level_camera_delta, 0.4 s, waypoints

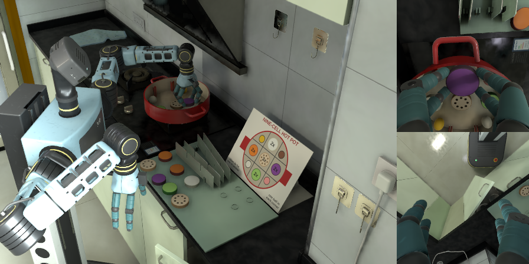R -183 874 892, 0 100 0, 17 0 98, 112, tips 19 -66 131, 19 66 131, -19 66 131, -19 -66 131. L -47 1046 1718, 2 100 -4, -88 0 -47, 41, tips 19 28 131, 19 -29 131, -19 -29 131, -19 29 131. Base. Camera 1213, 0 58 82, 100 0 0

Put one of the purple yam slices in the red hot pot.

R501500500t500500500i500500500m500500500r500500500 L496541530501493500485t500499500i500503499m500504500r500497500 B500500500
